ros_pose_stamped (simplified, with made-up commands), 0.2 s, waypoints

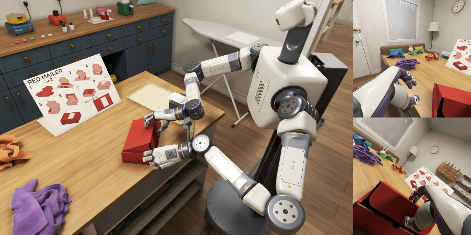R 574 28 936, 47 -6 -88, 88 -9 47, 42, tips 14 19 124, 24 76 125, 6 76 124, -10 41 62, -21 40 56. L 567 224 968, 50 -46 -73, -82 -52 -24, 24, tips 15 -27 124, 24 -66 125, 6 -66 125, -10 -40 66, -21 -39 60. Base. Camera 512 856 1683, -4 -77 -63, -100 1 5
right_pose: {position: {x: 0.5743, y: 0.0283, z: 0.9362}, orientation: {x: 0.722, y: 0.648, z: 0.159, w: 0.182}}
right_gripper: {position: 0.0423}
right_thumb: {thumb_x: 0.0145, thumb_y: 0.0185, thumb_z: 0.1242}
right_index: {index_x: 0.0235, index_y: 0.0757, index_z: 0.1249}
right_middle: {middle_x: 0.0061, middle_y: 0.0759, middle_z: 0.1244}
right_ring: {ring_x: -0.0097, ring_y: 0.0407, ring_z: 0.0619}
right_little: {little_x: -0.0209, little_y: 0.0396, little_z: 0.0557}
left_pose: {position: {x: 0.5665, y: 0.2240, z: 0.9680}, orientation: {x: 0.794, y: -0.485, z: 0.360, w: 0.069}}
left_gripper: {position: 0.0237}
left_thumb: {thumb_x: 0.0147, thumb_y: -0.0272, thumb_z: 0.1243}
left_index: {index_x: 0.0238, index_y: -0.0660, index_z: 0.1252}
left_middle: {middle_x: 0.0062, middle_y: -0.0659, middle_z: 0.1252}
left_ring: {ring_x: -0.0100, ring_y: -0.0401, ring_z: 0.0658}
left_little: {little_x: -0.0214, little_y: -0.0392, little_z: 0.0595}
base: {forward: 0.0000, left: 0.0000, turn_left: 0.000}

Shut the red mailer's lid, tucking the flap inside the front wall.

right_pose: {position: {x: 0.5710, y: 0.0284, z: 0.9233}, orientation: {x: 0.709, y: 0.636, z: 0.200, w: 0.229}}
right_gripper: {position: 0.0264}
right_thumb: {thumb_x: 0.0149, thumb_y: 0.0227, thumb_z: 0.1235}
right_index: {index_x: 0.0235, index_y: 0.0717, index_z: 0.1249}
right_middle: {middle_x: 0.0061, middle_y: 0.0729, middle_z: 0.1244}
right_ring: {ring_x: -0.0098, ring_y: 0.0408, ring_z: 0.0618}
right_little: {little_x: -0.0206, little_y: 0.0396, little_z: 0.0556}
left_pose: {position: {x: 0.5720, y: 0.2259, z: 0.9732}, orientation: {x: 0.781, y: -0.550, z: 0.289, w: 0.066}}
left_gripper: {position: 0.0241}
left_thumb: {thumb_x: 0.0147, thumb_y: -0.0269, thumb_z: 0.1241}
left_index: {index_x: 0.0242, index_y: -0.0662, index_z: 0.1255}
left_middle: {middle_x: 0.0062, middle_y: -0.0661, middle_z: 0.1253}
left_ring: {ring_x: -0.0097, ring_y: -0.0403, ring_z: 0.0652}
left_little: {little_x: -0.0212, little_y: -0.0392, little_z: 0.0596}
base: {forward: 0.0000, left: 0.0001, turn_left: 0.000}
